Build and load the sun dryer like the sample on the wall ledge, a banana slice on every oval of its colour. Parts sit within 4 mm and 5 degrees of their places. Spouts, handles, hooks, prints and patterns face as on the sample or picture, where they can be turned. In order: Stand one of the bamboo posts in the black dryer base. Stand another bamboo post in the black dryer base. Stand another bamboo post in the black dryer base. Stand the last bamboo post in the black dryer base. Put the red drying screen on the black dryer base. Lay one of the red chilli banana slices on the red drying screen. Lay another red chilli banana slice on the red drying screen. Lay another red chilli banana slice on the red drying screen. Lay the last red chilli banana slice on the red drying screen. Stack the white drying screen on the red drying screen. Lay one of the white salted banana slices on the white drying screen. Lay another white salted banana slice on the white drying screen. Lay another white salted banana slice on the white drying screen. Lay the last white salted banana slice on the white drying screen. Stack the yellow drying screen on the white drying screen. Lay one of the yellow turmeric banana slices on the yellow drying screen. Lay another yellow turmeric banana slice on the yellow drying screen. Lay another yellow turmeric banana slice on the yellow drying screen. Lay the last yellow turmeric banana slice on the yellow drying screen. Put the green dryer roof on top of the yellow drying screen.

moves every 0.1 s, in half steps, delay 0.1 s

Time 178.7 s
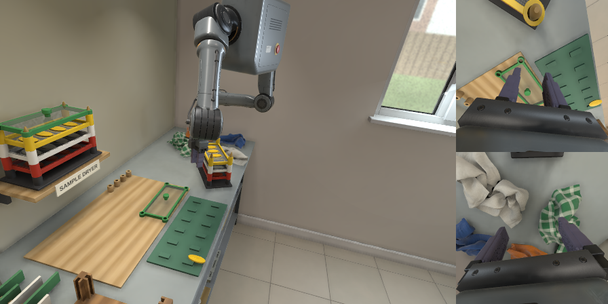C525 R481649632500600500411500455094e557587589 L479655508497600492563496423064e488567428

L513532398495482503500
L514530397496482502500
L518530395496480502500
L517530393496480505500e489450463
L516530396496480505500e486454469
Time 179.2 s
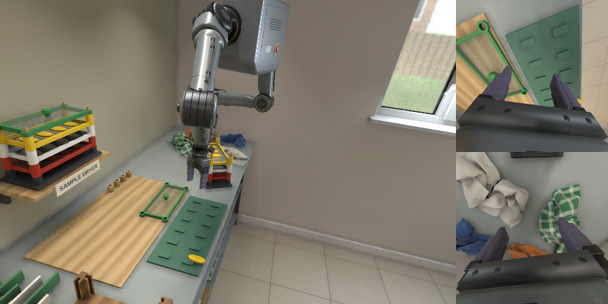C525 R482649632500600500411500455094e557587589 L483663479496599488577495436073e485552415

L514528397495480503500e493460474
L514530397495482503500
L516530396497482504500
L516528396498480505500
L515528394497480506500
